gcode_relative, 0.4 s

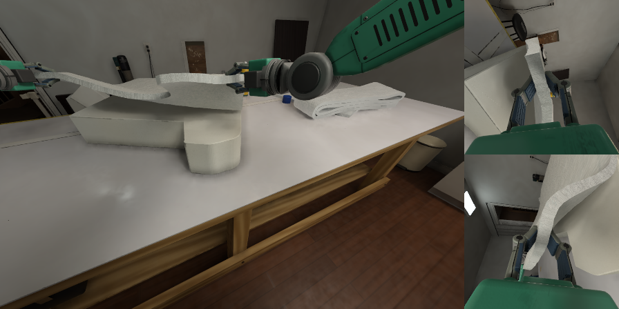R 584 2 281, 71 68 -16, -15 -8 -99, 8. L 705 603 265, 98 -2 -18, 18 0 98, 10. Base. Camera 129 3 375, 79 -1 -61, -1 -100 0

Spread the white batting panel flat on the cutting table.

T1 G91 G1 X60.0 Y17.9 Z61.5 A1.4 B2.3 C2.0 S0.0
T2 G91 G1 X14.6 Y13.4 Z55.3 A0.2 B1.9 C3.2 S0.0
